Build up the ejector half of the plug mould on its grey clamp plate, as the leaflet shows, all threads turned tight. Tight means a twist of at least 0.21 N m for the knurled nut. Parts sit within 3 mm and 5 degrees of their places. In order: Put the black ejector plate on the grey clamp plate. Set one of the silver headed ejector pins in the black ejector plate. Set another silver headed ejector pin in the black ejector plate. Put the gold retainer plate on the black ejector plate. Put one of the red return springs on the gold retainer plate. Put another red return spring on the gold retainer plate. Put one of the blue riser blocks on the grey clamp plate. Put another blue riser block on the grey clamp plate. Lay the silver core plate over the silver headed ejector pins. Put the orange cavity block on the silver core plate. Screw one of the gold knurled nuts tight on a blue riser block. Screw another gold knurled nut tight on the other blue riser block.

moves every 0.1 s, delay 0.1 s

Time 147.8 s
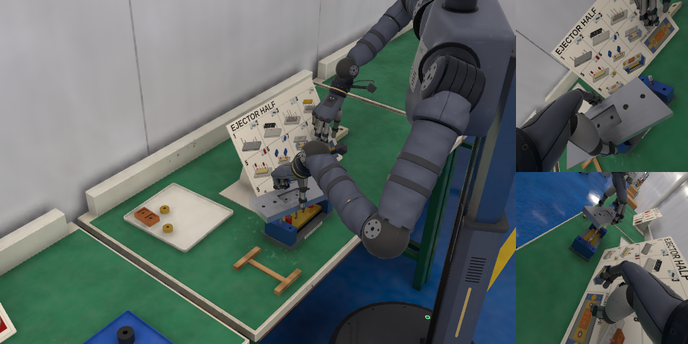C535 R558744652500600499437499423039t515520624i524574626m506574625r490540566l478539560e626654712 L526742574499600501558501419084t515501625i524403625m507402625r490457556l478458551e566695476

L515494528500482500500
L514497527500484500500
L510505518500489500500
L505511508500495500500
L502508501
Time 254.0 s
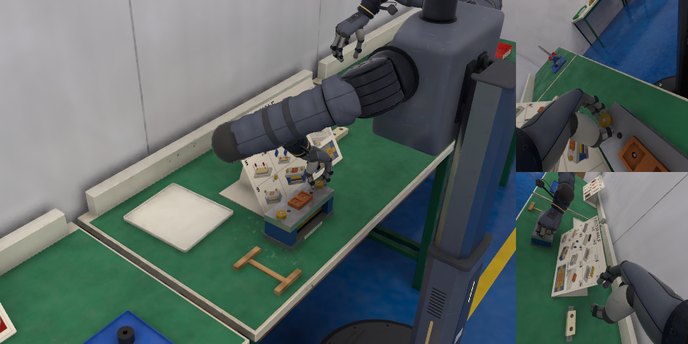C535 R575692695499600499407499464039t515520624i524574626m506574625r490540566l478539560e670646678 L546754604500600500412500452020t521470624i523433626m505437624r490459557l478458551e488674531

hold
Lt491476491i499518494m501508497
hold
Lt493479493i499516495m500507497
Lt496491498i499506499m500503499
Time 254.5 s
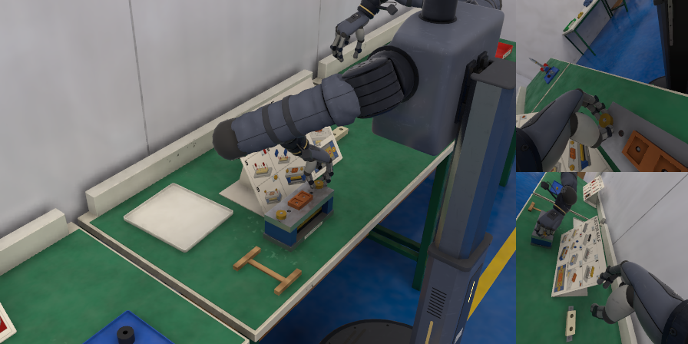C535 R575692695499600499407499464039t515520624i524574626m506574625r490540566l478539560e670646678 L546754604501600500408501461020t521470624i524433626m505437624r490457556l478458551e488674534

L501500497t501500500i499499500m500500499
L501500497500497501500t500502500i499498500m500498500
L501500497499491501500t500503500i499497500m500497500
L501500497499479500500t500504500i500496500m500496500e502508481
L501500498500466500500t497504500m501495500r500500503l501502502e511526461
L500499499501459500500t496504500i501499499m501495500r500501504l500501503e520536454
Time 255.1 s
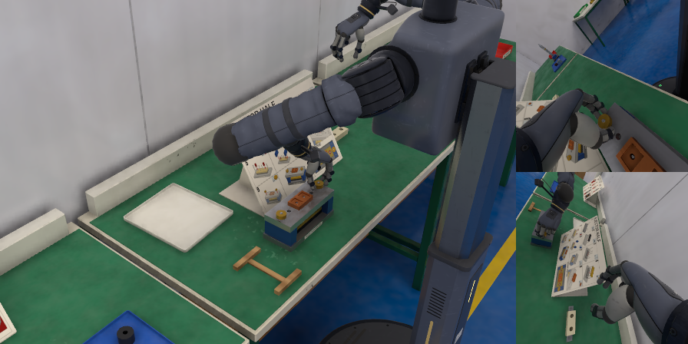C535 R575692695499600499407499464039t515520624i524574626m506574625r490540566l478539560e670646678 L546754604500600499419500441029t521474624i523428626m505432624r490457556l478458551e488675530

L499499499501458500500t495502500r500502507l501502506
L499499500501470500500i500501500m501499501
Lt498501500r500499503l500500503
L499500502500497501500r500500502l500500502
Lr500500502
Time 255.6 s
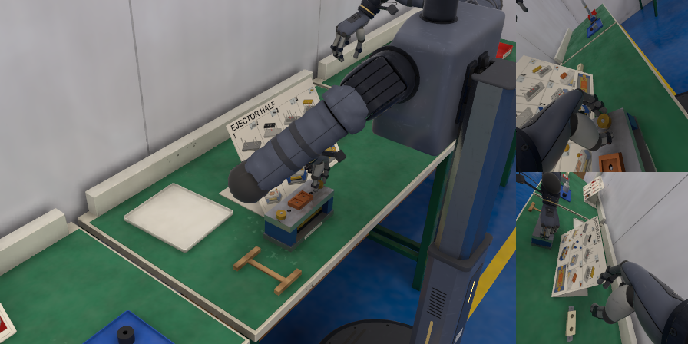C535 R575692694499600499407499464039t515520624i524574626m506574625r490540566l478539560e670646678 L546754603501600500456500410034t516477624i523428626m506429625r490459564l478460558e497689514

Lr500501502
Lt499499501i500503500m500503500l501500501
Lt499496501i500506500m500505500
Li500506500m500506500
Lt500494500i500501500m500503500
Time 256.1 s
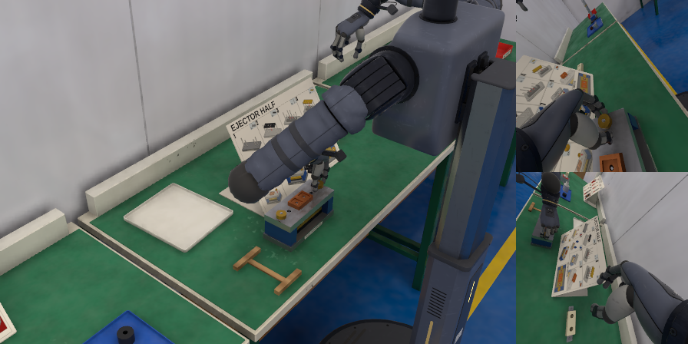C535 R575692694499600499407499464039t515520624i524574626m506574625r490540566l478539560e670646678 L546754603500600500457500410029t515476625i523432626m507432626r490460566l479461559e497689514

L499500500t500494499m500500499
Lt500496499
Lt500491497i500508498m500506498r500500499l500500499
Lt501482494i499514496m499512496r500500497l500500497
Lt502473490i498518495m499517494
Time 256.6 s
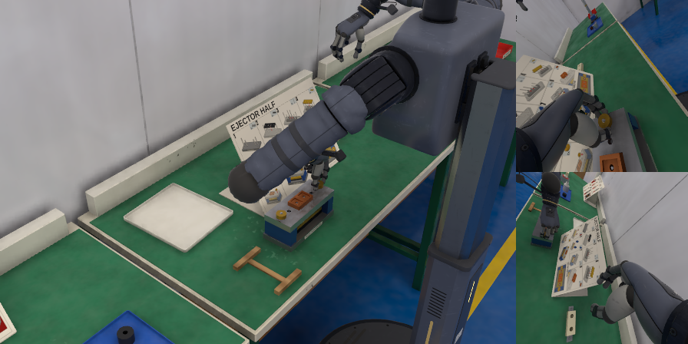C535 R575692694499600499407499464039t515520624i524574626m506574625r490540566l478539560e670646678 L546754603500600500457500410023t515471624i524433626m507433625r490460565l479461559e497689514

L500499500500508500500m499515494r500500497l501500497
L500499500500518500500m500513495r500500497
L500500500500523500500l501499498
L500499499500524499500r500500497l500500498
L501499498500525499500
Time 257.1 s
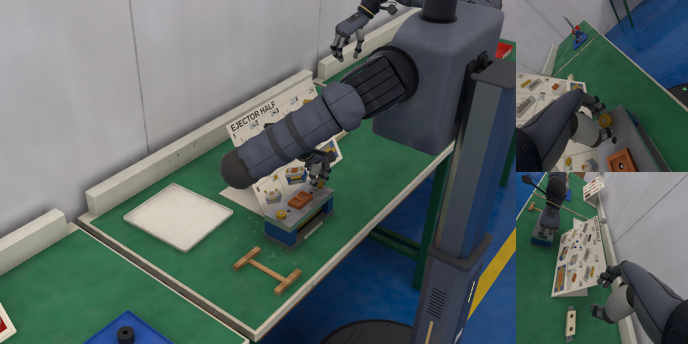C535 R574692694499600499407499464039t515520624i524574626m506574625r490540566l478539560e670646678 L546754604500600500435500424021t520471624i524433626m506436625r490460561l479460555e493683519

L502500498500525500500t496473490i498517494m500510496r500499497l500500498
L503500497500525500500
L503499496500525500500
L503499495499517499500t495474490i497519494m500507497r500499498l500499499
L502499496499507499500
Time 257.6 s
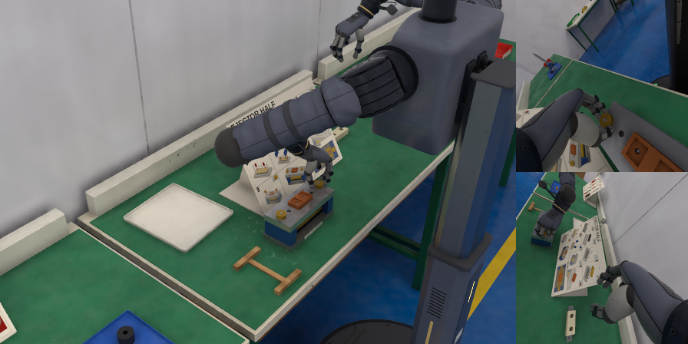C535 R574693695499600499407499464039t515520624i524574626m506574625r490540566l478539560e670646678 L546754605500600501409500458020t520470624i525432626m506438624r490459558l479460552e489677531

hold
Lt494474490r500499499l500499499
Lt497478492i499516495m500507497
Lt497490498i500507499m500503499
Lt500501500i500499500m500499500r500501500l500501501
L502498497t500502500i499498500m500498500
L501497497t500503500i499497500m500497500
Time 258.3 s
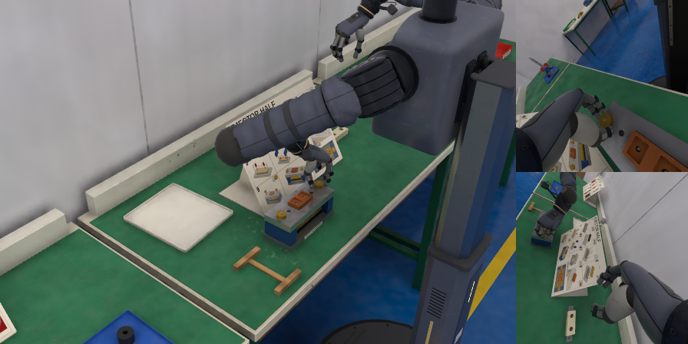C535 R575692695499600499407499464039t515520624i524574626m506574625r490540566l478539560e670646678 L546753604501600500408501461022t520471625i523432626m505437625r490458556l478459551e489677532

L501498498t500503500i500496500m500497500
Lt498507500i500495500m501493500r500501502l501501502
Lt497506500i501498500m502492500r500501506l501502503
Lt496504500m501494500r500501505l501501505
Lm501498500
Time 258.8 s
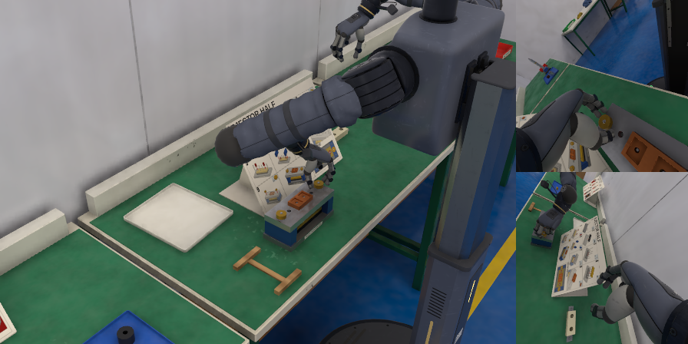C535 R575692694499600499407499464039t515520624i524574626m506574625r490540566l478539560e670646678 L546753604501600500408501461036t518478625i523426626m506428625r490460559l478461553e489677531

L500494500t498509500i500492500m500492500r500500502l501501503
L500486500t499511500i500489499m500490500r500500502l500500502
L499478498500498501500r500500502l500500502
L498472496500494501500r500500502
L495469492500489500500i500499500r500500502l500500501e489482483
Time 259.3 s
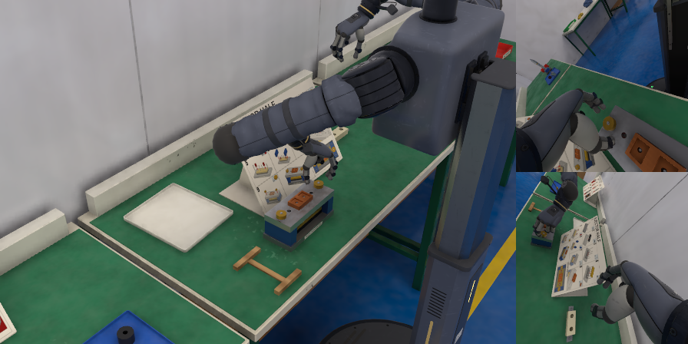C535 R575692694499600499407499464039t515520624i524574626m506574625r490540566l478539560e670646678 L546747604500600500408500460057t515489625i524417625m506416625r490460563l479461558e488674531

L493469488500485499500
L491473484500483500500r500500501
L489477482500482500500
L488482480500483500500
L488486478499483500500
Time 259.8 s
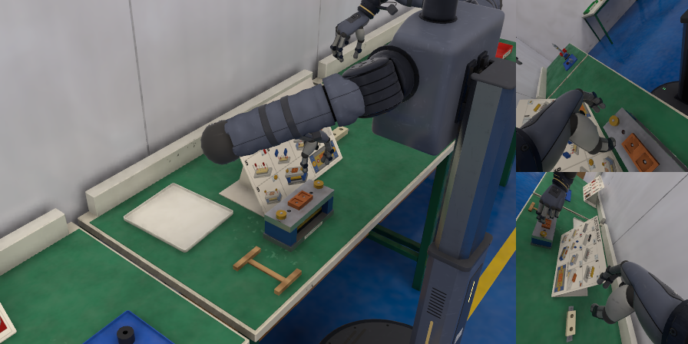C535 R575692694499600499407499464039t515520624i524574626m506574625r490540566l478539560e670646678 L542732597500600501423500437060t515491625i524416625m506416625r490460566l478461559e483666516

L488487477499483499500
L487486477500483500500
L486486476500483500500
L487487476500484500500
L489489480500488500500
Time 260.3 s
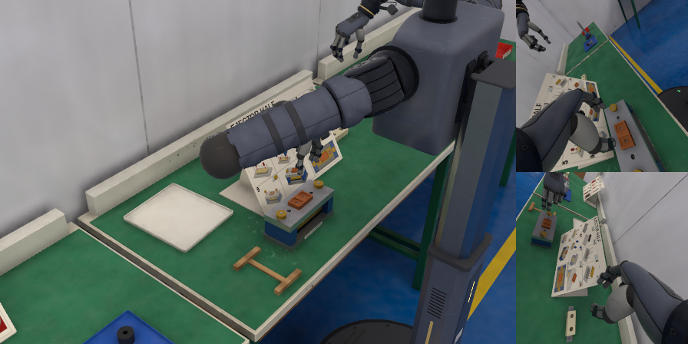C535 R575692694499600499407499464039t515520624i524574626m506574625r490540566l478539560e670646678 L535724584500600500447500415060t515491625i524416625m506416625r490460566l478461559e485660495

L491492485499492500500
L494496492499496500500
hold
L500500500500500500500
hold
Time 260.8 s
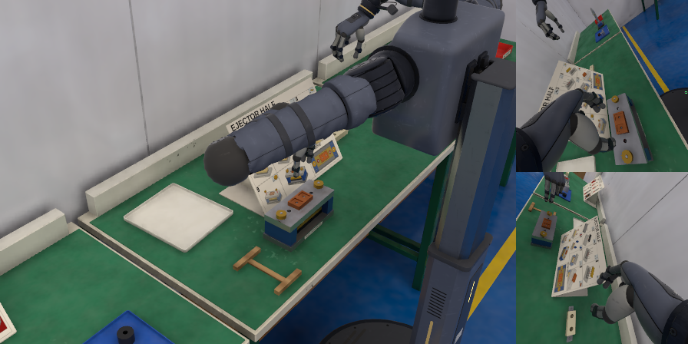C535 R575692694499600499407499464039t515520624i524574626m506574625r490540566l478539560e670646678 L531720577500600500459500409060t515491625i524416625m506416625r490460566l478461559e488656485

hold
hold
hold
hold
hold
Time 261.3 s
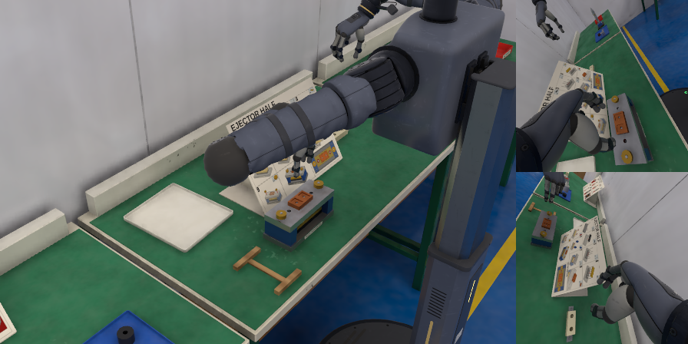C535 R575692694499600499407499464039t515520624i524574626m506574625r490540566l478539560e670646678 L531720577500600500459500409060t515491625i524416625m506416625r490460566l478461559e488656485

hold
hold
hold
hold
hold
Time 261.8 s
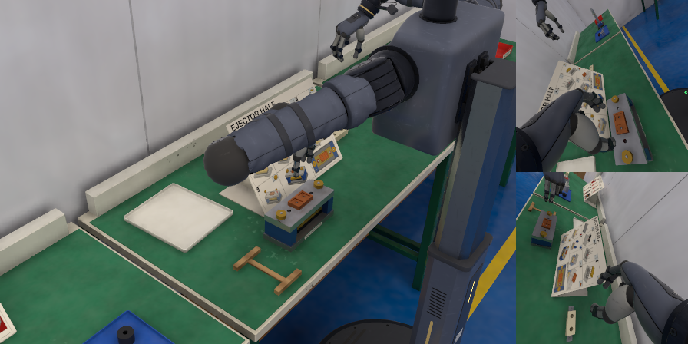C535 R575692694499600499407499464039t515520624i524574626m506574625r490540566l478539560e670646678 L531720577500600500459500409060t515491625i524416625m506416625r490460566l478461559e488656485

done
